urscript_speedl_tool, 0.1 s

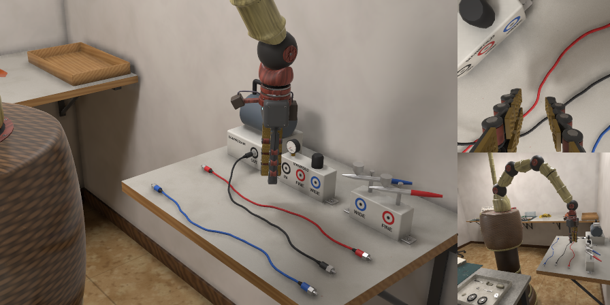R 98 598 1194, -1 100 0, 2 0 -100, 30. Base. Camera 686, 0 42 91, 100 0 0

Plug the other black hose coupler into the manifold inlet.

speedl(in_tool([0.105, 0.204, 0.022, -0.01, 0.00, 1.08]), a=5)
rq_move(197)
set_base([0.000, 0.000, 0.00])
